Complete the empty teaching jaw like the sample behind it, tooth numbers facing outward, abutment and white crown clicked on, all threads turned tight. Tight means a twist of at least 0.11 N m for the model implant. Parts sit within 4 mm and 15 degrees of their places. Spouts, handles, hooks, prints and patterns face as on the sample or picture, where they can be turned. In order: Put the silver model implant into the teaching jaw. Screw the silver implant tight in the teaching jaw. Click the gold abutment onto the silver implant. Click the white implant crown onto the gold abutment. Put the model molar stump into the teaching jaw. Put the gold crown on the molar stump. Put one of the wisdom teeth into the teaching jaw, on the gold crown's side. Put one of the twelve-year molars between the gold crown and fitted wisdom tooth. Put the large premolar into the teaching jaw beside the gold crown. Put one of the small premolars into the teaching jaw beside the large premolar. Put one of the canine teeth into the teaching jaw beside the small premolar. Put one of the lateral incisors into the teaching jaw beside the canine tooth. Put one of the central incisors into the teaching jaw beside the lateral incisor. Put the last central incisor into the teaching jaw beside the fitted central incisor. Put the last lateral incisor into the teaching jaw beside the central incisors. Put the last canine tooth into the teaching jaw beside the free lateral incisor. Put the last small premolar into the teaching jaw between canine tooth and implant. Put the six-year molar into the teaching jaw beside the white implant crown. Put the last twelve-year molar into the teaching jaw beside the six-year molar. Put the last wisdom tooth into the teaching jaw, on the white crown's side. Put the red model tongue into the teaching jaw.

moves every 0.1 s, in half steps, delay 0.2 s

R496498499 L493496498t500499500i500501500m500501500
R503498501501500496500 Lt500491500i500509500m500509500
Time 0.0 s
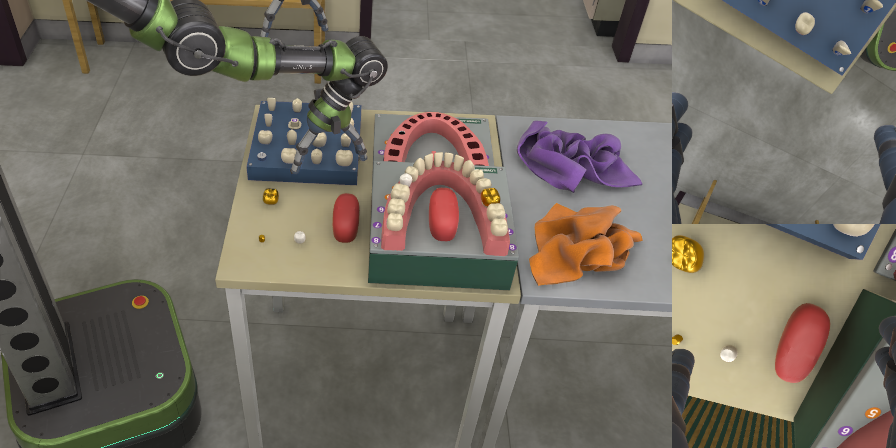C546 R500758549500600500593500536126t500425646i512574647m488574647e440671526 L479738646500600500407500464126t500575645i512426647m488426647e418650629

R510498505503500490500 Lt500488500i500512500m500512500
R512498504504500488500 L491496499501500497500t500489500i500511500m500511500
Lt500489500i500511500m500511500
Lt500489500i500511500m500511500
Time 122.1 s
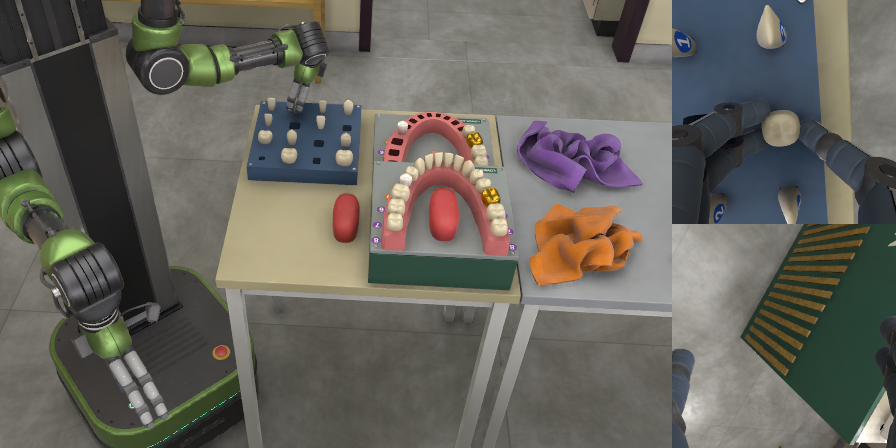C546 R428750401532585458552447433126t500425646i512574647m488574647e366704481 L481778627477597506526500597018t500517645i512482647m488482647e416709565

L498492501
L498480501
L499462503t500485494
L499432503
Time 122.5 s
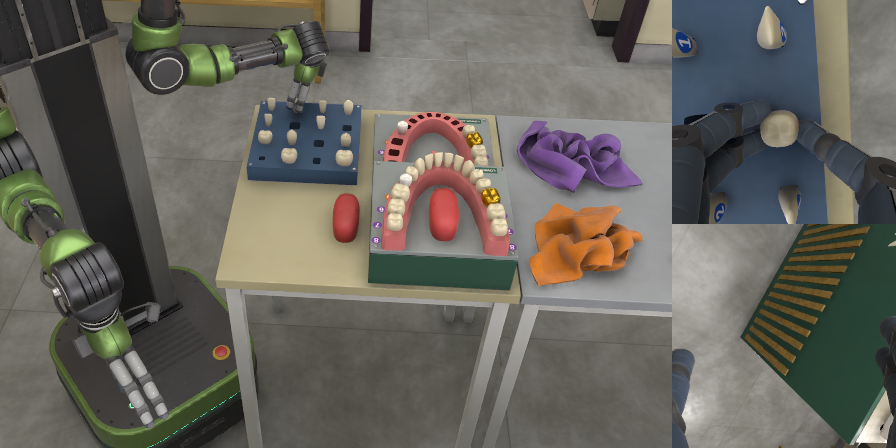C546 R428750401532585458552447433126t500425646i512574647m488574647e366704481 L481777627477597506526500597016t500516645i512482647m488483647e415709565

L506408500500502500500
L547410490500516500500
L594428478500532500500
L633458469500542500500
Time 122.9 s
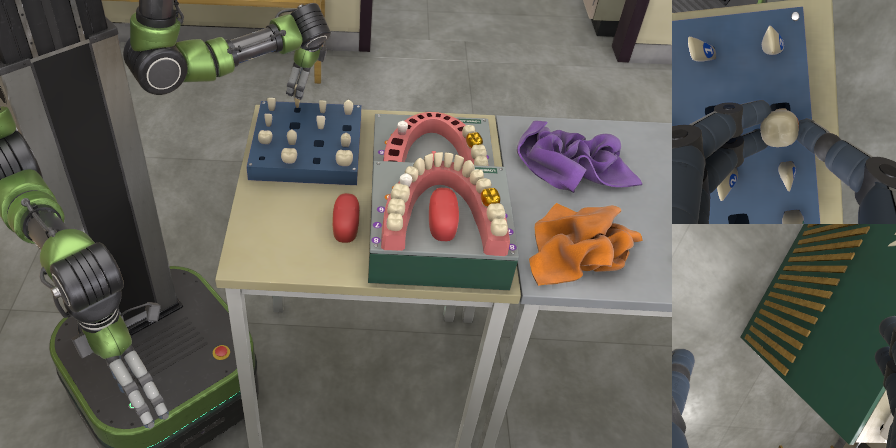C546 R428750401532585458552447433126t500425646i512574647m488574647e366704481 L482765627477597507527500596016t500516645i512482647m488483647e414708565

L653482465498546501500
L660496462498548501500
L660502462498550501500
L660504462499550498500
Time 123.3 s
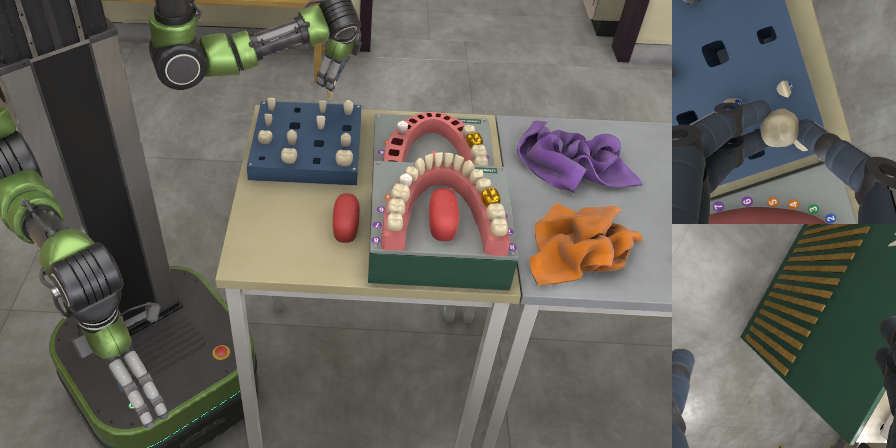C546 R428750401532585458552447433126t500425646i512574647m488574647e367704481 L506758622479597512551500586016t500516645i512482647m488483647e424710572

L658504463499550498500
L658504463499550496500
L658504463499548496500
L660506462499548498500
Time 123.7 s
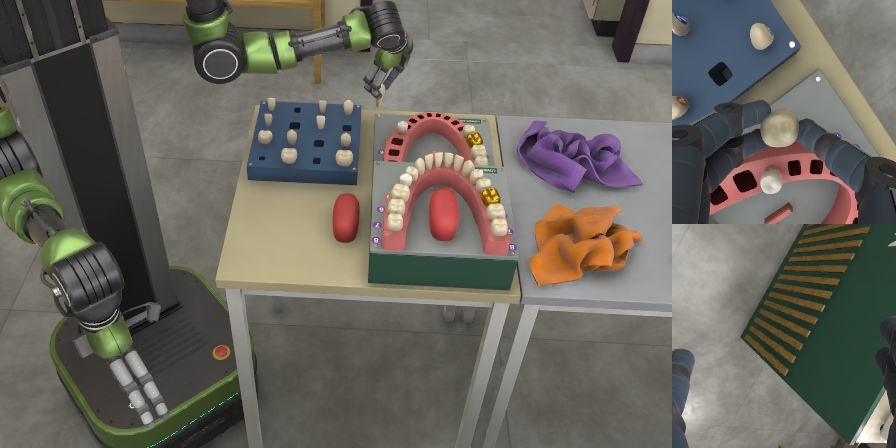C546 R428750401532585458552447433126t500425646i512574647m488574647e366704481 L535759615483597518574501567016t500516645i512482647m488483647e444710577

L658506463499548498500
L649508466499546498500
L631510470499542496500
L594518478499532496500
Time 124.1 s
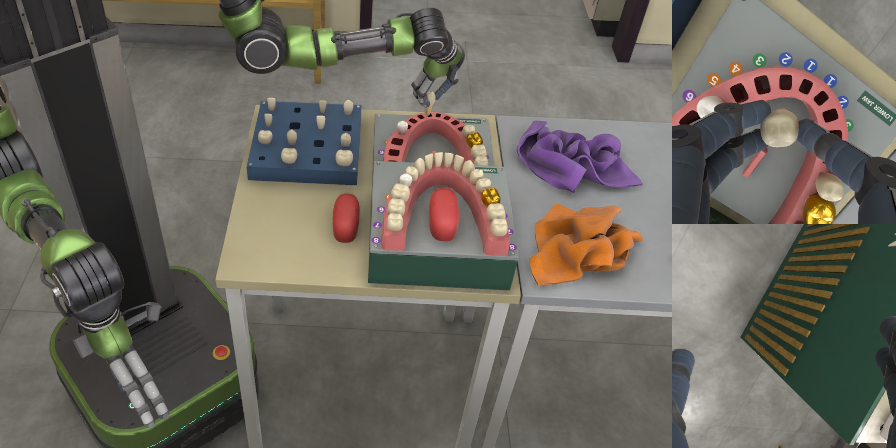C546 R428750402532585458552447433126t500425646i512574647m488574647e366704481 L564760608489597522591501542016t500516645i512482647m488483647e465705579

L557524487499520496500
L524520496
hold
hold
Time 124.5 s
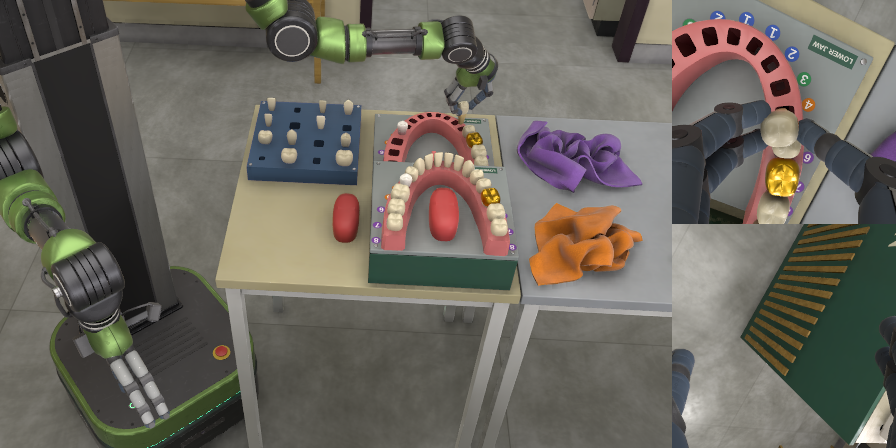C546 R428750402532585458552447433126t500425646i512574647m488574647e366704481 L580764604493597524597500525016t500516645i512482647m488483647e480698579

hold
hold
L498512501498500501500
L498526501497500503500
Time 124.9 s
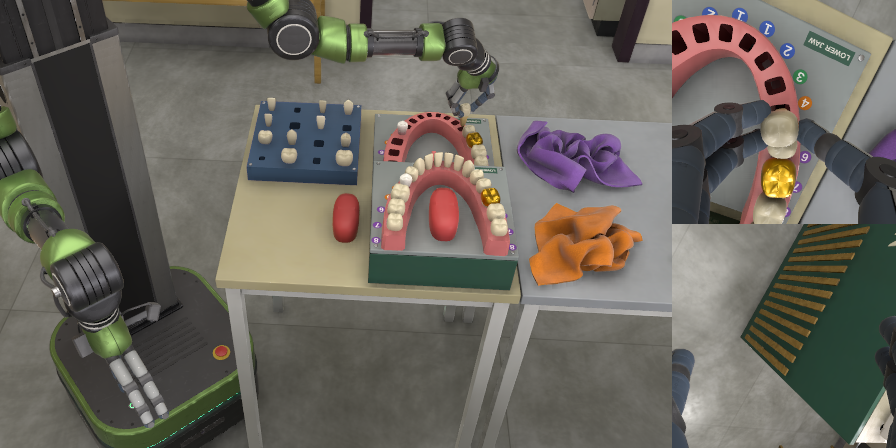C546 R428750402532585458552447433126t500425646i512574647m488574647e366704481 L581765604494597523597500525016t500516645i512482647m488483647e481697580

L498534501
L498536501
L498536501
L496536501
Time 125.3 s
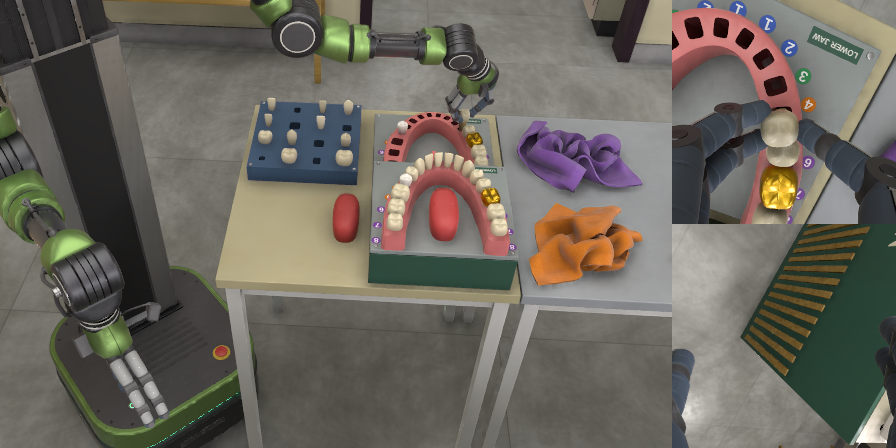C546 R428750402532585458552447433126t500425646i512574647m488574647e366704481 L581770604493597522597502525016t500516645i512482647m488483647e483696580

L496534499
L496532499
L497522499
hold
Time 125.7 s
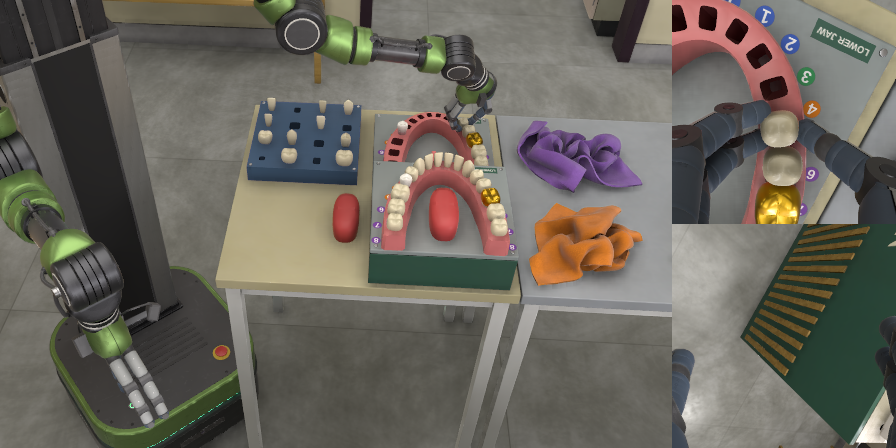C546 R428750401532585458552447433126t500425646i512574647m488574647e366704481 L581776604493597522597501525016t500516645i512482646m488483647e485695580

hold
hold
L494508502t500488496i500510497m500510497
L494500502t500496499i500504499m500504499
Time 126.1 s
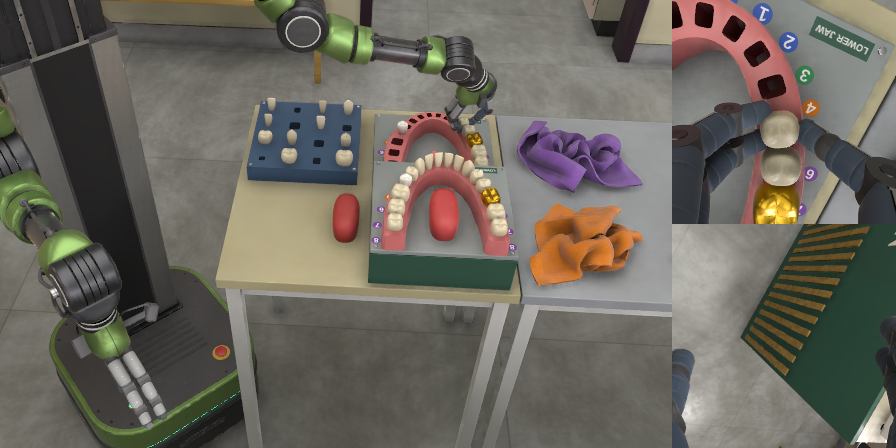C546 R427750401532585458552447433126t500425646i512574647m488574647e366704481 L581776604493597522597501525016t500516644i512483646m488483646e487694580

L494498502t500501500i500499500m500499500
L494492502t500502500i500498500m500498500
L494470502t500503500i500497500m500497500
L489446504500496500500t500504500i500496500m500496500
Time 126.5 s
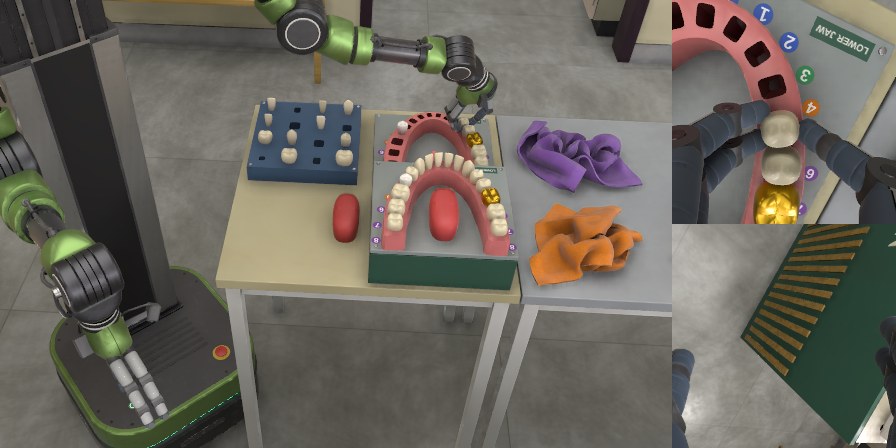C546 R428751401532585458552447433126t500425646i512574647m488574647e366704481 L581775604493597522597502525019t500518645i512481646m488482647e486695580

L447440518495478498500t500506500i500495500m500494500
L397456533490456497500m500496500
L357478545487438494500i500498500
L340494550487430492500
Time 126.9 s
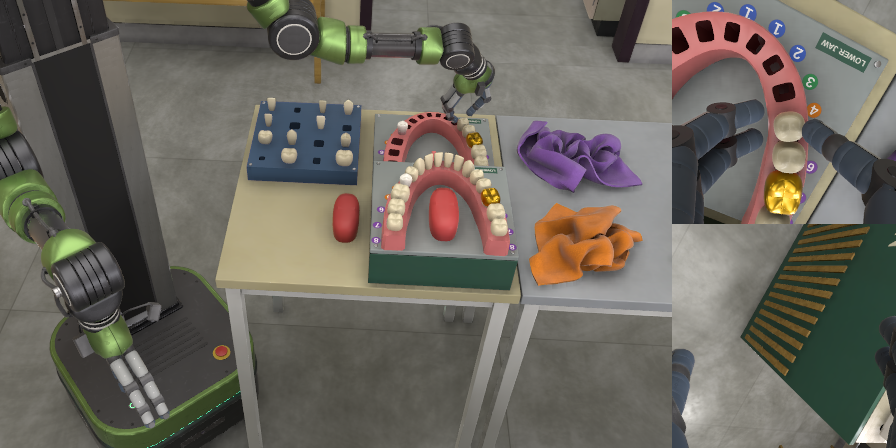C546 R428750401532585458552447433126t500425646i512574647m488574647e366704481 L576768606492598520595501532029t500523645i512477646m488477647e481698580

L333506550489428491500t500501500
L332512553490426491500
L332514553490426489500
L333518550492428488500
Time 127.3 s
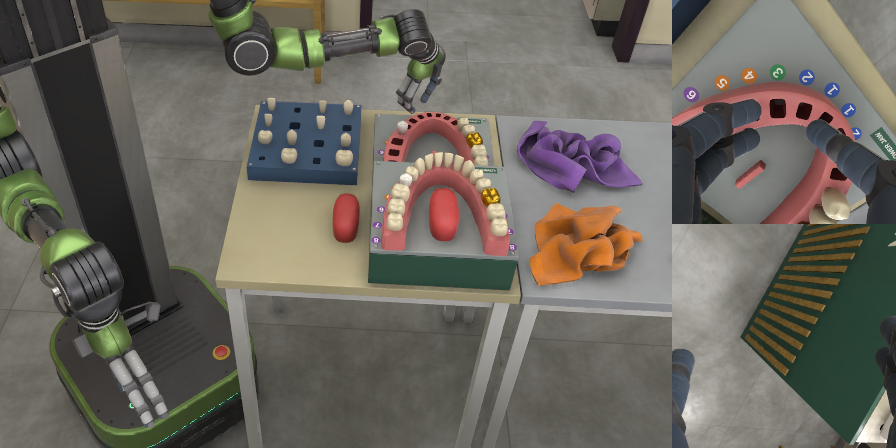C546 R428750402532585458552447433126t500425646i512574647m488574647e366704481 L549767614492599508574501567032t500525645i512476647m488476647e459707580

L343524547494432487500
L362532541496438489500
L408544527497458492500
L454550514499478498500
